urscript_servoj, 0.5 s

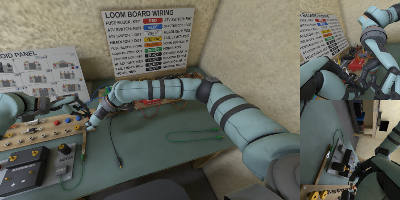R joints 75 31 -72 96 112 -42 -81, 435 124 117, 46 54 -71, -76 65 -1, 12, tips 14 22 90, 14 57 92, 6 36 62. L joints 37 53 -25 102 126 -71 11, 454 138 148, -30 -54 -79, -66 71 -24, 0, tips 12 -31 105, 13 -50 106, 5 -38 53. Torso joints 278. Base. Head -16 43. Camera 119 -21 545, 64 -20 -74, -27 -96 3
servoj([1.3100, 0.5473, -1.2479, 1.6681, 1.9584, -0.7399, -1.4066]) # right
rq_move(217) # right
set_thumb([0.014, 0.022, 0.090]) # right
set_index([0.014, 0.057, 0.092]) # right
set_middle([0.006, 0.036, 0.062]) # right
servoj([0.6491, 0.9286, -0.4322, 1.7888, 2.1925, -1.2392, 0.1999]) # left
rq_move(255) # left
set_thumb([0.012, -0.031, 0.105]) # left
set_index([0.013, -0.050, 0.106]) # left
set_middle([0.005, -0.038, 0.053]) # left
set_torso([0.278])
set_base([0.000, 0.000, 0.0000])
set_head([-0.2788, 0.7510])

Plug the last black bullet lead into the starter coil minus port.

servoj([1.3522, 0.7121, -1.3257, 2.0380, 1.6645, -0.6233, -1.0475]) # right
set_thumb([0.014, 0.022, 0.091]) # right
set_index([0.014, 0.058, 0.091]) # right
set_middle([0.006, 0.037, 0.062]) # right
servoj([0.9768, 0.8738, -0.6334, 1.6814, 1.8419, -1.2564, 0.4906]) # left
set_thumb([0.015, -0.045, 0.099]) # left
set_index([0.016, -0.035, 0.100]) # left
set_torso([0.280])
set_base([0.000, 0.000, 0.0004])
set_head([-0.2815, 0.7510])
